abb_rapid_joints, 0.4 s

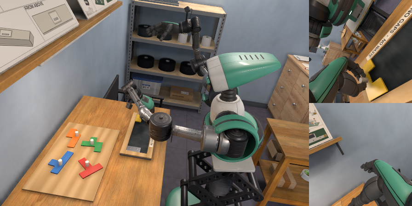R joints 100 72 -24 119 -107 93 -79, 457 -292 1324, 67 56 -49, 69 -72 11, 96, tips 15 -12 123, 21 106 124, 4 106 125, -13 107 122, -28 104 102. L joints 98 -3 -84 58 124 -94 -122, 443 -153 906, 3 -34 -94, 100 3 2, 9, tips 15 -32 124, 24 -56 126, 6 -55 126, -10 -42 58, -22 -41 53. Torso joints 186. Base. Camera 370 979 1684, 3 -85 -52, -99 -10 12
T_ROB_R: MoveAbsJ [99.9,72.3,-24.0,118.9,-106.6,92.8,-79.3], vmax, fine, tool0;
T_ROB_R: g_MoveTo 96.0;
T_ROB_R: Set_thumb [15.0,-12.0,123.1];
T_ROB_R: Set_index [21.1,105.6,124.2];
T_ROB_R: Set_middle [3.9,106.3,125.3];
T_ROB_R: Set_ring [-12.5,106.7,121.6];
T_ROB_R: Set_little [-28.1,104.4,102.2];
T_ROB_L: MoveAbsJ [97.6,-3.4,-84.2,57.6,124.2,-93.9,-121.9], vmax, fine, tool0;
T_ROB_L: g_MoveTo 9.1;
T_ROB_L: Set_thumb [14.8,-31.6,124.3];
T_ROB_L: Set_index [23.7,-56.3,125.8];
T_ROB_L: Set_middle [5.8,-55.2,125.6];
T_ROB_L: Set_ring [-9.9,-41.9,58.5];
T_ROB_L: Set_little [-21.7,-41.0,53.2];
Set_torso [186.1];
Set_base [0.0,0.0,0.0];

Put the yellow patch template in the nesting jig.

T_ROB_R: MoveAbsJ [99.8,72.4,-24.0,118.9,-106.6,92.7,-79.3], vmax, fine, tool0;
T_ROB_L: MoveAbsJ [98.8,-3.3,-87.6,57.5,127.1,-92.1,-123.4], vmax, fine, tool0;
T_ROB_L: g_MoveTo 0.0;
T_ROB_L: Set_thumb [15.4,-38.4,122.4];
T_ROB_L: Set_index [22.7,-51.9,124.4];
T_ROB_L: Set_middle [5.6,-52.9,124.5];
T_ROB_L: Set_ring [-10.0,-41.9,58.5];
T_ROB_L: Set_little [-21.5,-41.0,53.5];
Set_base [0.0,-0.1,0.0];
